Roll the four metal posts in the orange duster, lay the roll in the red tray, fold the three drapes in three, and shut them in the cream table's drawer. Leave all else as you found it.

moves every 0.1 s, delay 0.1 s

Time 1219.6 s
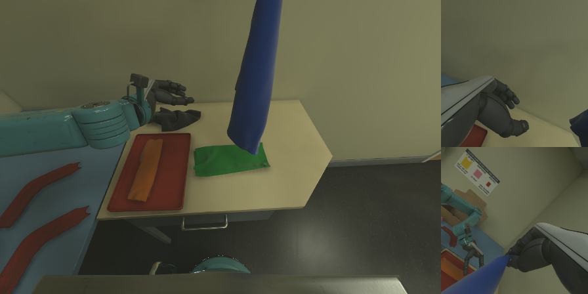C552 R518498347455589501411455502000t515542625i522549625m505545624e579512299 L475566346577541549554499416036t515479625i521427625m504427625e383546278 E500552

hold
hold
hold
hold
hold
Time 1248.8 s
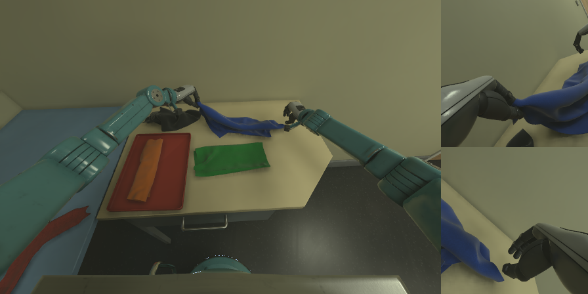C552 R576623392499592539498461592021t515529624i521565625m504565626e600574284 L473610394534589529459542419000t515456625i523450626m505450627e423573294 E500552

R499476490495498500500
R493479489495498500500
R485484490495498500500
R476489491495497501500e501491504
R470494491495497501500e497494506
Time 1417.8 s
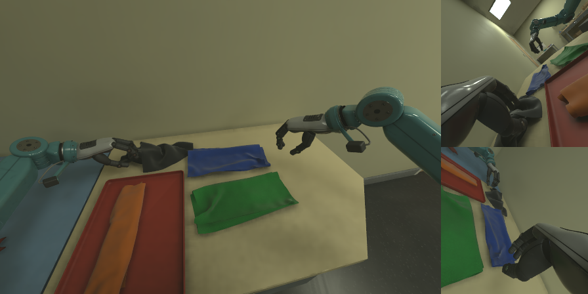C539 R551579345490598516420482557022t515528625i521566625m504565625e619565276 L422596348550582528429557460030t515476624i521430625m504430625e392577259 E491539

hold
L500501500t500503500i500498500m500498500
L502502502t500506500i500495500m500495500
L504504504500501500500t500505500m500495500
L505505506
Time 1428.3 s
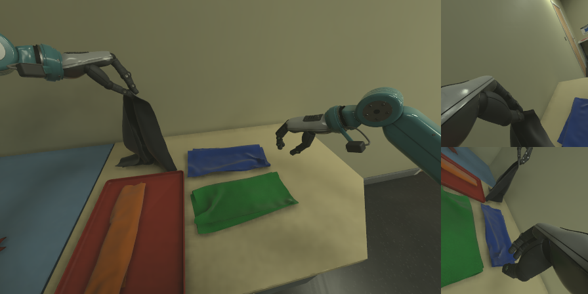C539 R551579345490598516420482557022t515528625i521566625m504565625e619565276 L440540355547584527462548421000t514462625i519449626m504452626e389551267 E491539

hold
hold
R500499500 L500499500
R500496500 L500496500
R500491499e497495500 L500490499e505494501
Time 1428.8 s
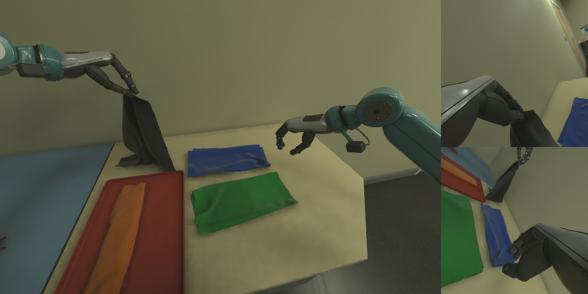C539 R551579345490598516420482557022t515528625i521566625m504565625e619565276 L440539355547584527462547421000t514462625i519449626m504452626e389551268 E491539

R500485499e496490498 L500484498e508489500
R500479499e495484497 L500479498e510483499
R500476499e495480498 L500477499e510479499
R500473500e495478499 L500473500e511476500
R500472500501500500500e495478499 L500472500e510475500
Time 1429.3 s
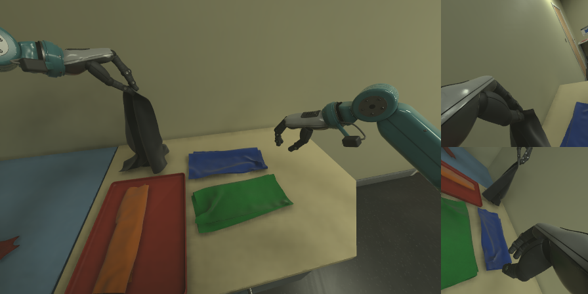C539 R550578349490598516420482557022t515528625i521566625m504565625e616565280 L439538359547584527462548421000t514462625i519449626m504452626e393551272 E491539

R500475500e496479498 L501475500e509476499
R500479500e496480498 L500479500e508478498
R500481500e496480497 L500481500e507479497
R500480500e496479498 L500480500e507478497
R500479500e496479498 L500478500e507477498
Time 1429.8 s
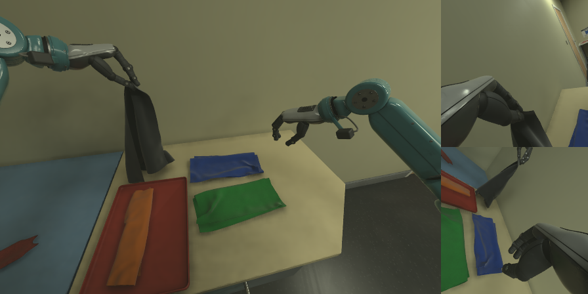C539 R549577355490598517420482557022t515528625i521566625m504565625e613566284 L439537364547584527462547421000t514462625i519449626m504452626e397550276 E491539

R500480500e496480498 L500480500e507478498
R500480500e496480498 L500480501e507477498
R500479500e496479499 L500479501e507477498
R500480500e496480499 L500480500e507478498
R500481500e496480498 L500481500e507478498
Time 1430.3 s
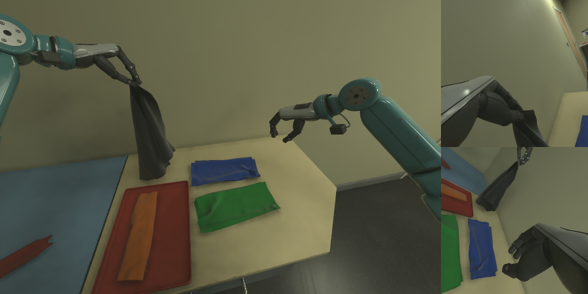C539 R548577360490598517420482557022t515528625i521566625m504565625e610568288 L438537369547584527462548421000t514462625i519449626m504452626e400551280 E491539

R500480500e496479498 L500479500e507476498
R500479500e496478499 L500478500e507475498
R500478500e496478499 L500479501e507476499
R500479501499500500500e496479499 L500480501e507477499
R500480501e495480499 L500480501e508477499
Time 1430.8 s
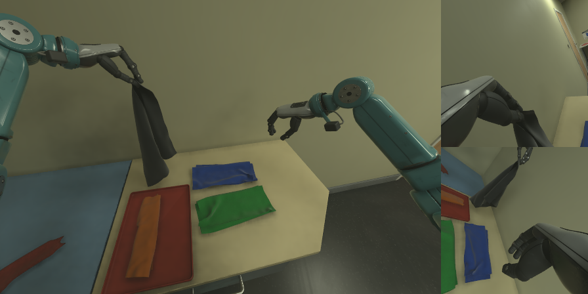C539 R548578363490598517420482557022t515528625i521566625m504565625e607567291 L437538373547584527462548421000t514462625i519449626m504452626e403548283 E491539

R500482500e496481498 L500483501e508478499
R500487500e497483496 L500487500e506482498
R500493501 L500492500e505490500
L499497501e504497501
hold
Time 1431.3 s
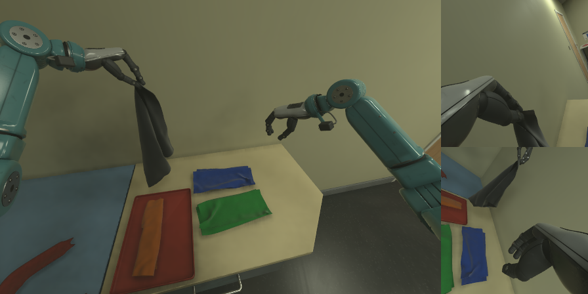C539 R547581366490598516420482557022t515528625i521566625m504565625e605570293 L437541376547584527461547421000t514462625i519449626m504452626e406551286 E491539

L500499501
hold
hold
hold
L500499500
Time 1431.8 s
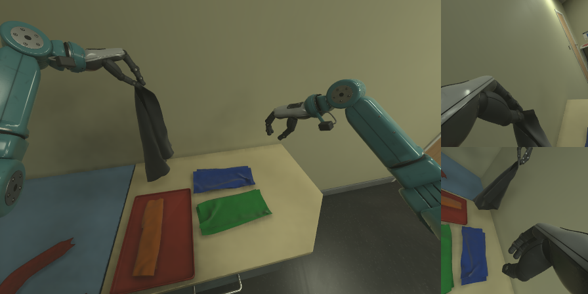C539 R547581366490598516420482557022t515528625i521566625m504565625e605570292 L437541376547584527462547421000t514462625i519449626m504452626e406551285 E491539

L501495498500499500500
L502491496500498500500
L503487493500496499500
L503484492500495498500
L503482491500495498500
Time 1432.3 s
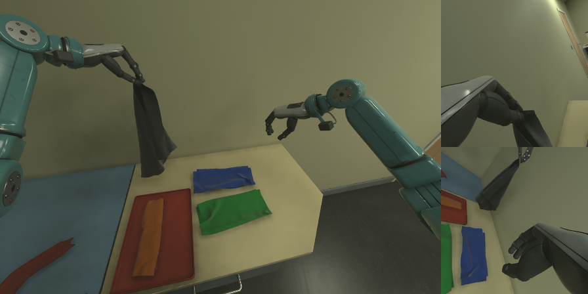C539 R547581366490598516420482557022t515528625i521566625m504565625e605570292 L438536374547583530466548419000t514462625i519449626m504452626e405551284 E491539

L504481491501495499500
L505481491501495499500
L504482492500495498500
L503486493500496499500
L502490495500497499500
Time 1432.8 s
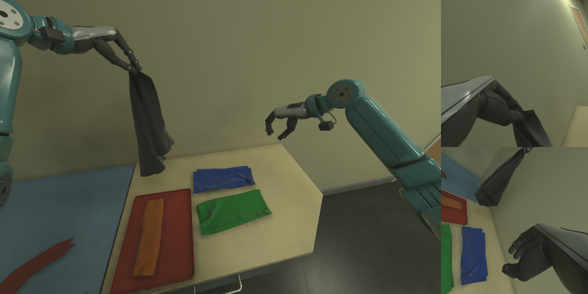C539 R547581366490598516420482557022t515528625i521566625m504565625e605570292 L440527370546582535475549417000t514462625i519449626m504452626e403550284 E491539

L502495497
hold
L500500500
hold
hold
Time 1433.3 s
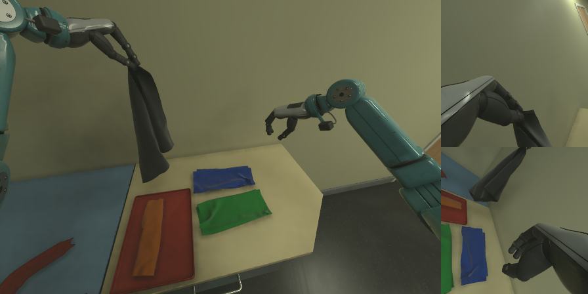C539 R547581366490598516420482557022t515528625i521566625m504565625e605570292 L440525369546582535476549416000t514462625i519449626m504452626e403550283 E491539

E503500
E515504
E531508
E537510
E528507
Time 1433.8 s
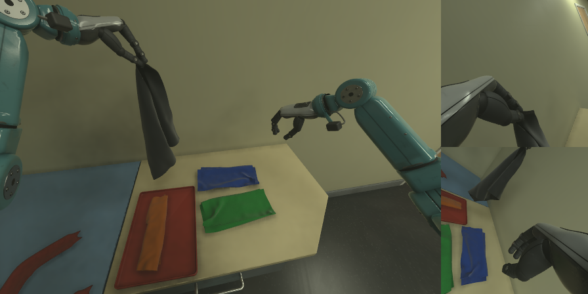C540 R558580362491598517425482563022t515528625i521566625m504565625e610569284 L451525373548582532470549418000t514462625i519449626m504452626e407550291 E496540

hold
hold
hold
hold
hold
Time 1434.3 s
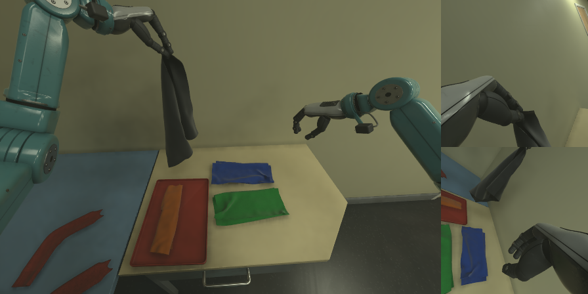C541 R568580358492598518430482569022t515528625i521566625m504565625e614569276 L462524377551582528464549421000t514462625i519449626m504452626e412549298 E500541

hold
hold
hold
hold
hold
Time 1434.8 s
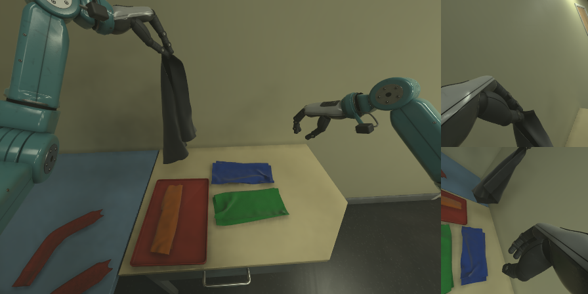C541 R568580358492598518430482569022t515528625i521566625m504565625e614569276 L462524377551582528464549421000t514462625i519449626m504452626e412549298 E500541

hold
hold
hold
B498498500
B491493500
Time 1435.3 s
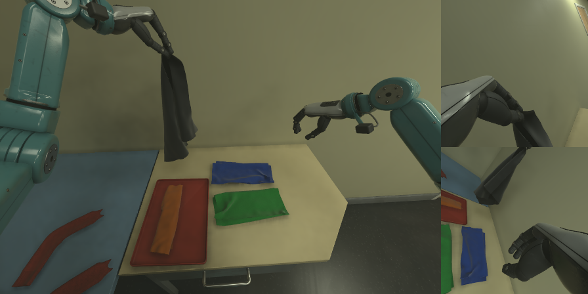C541 R568580358492598517430482569022t515528625i521566625m504565625e614569276 L462524377551582528464549421000t514462625i519449626m504452626e412549298 E500541

B481485500
L502498497501499501500 B471477500
B462470501
B456465501
B453462500
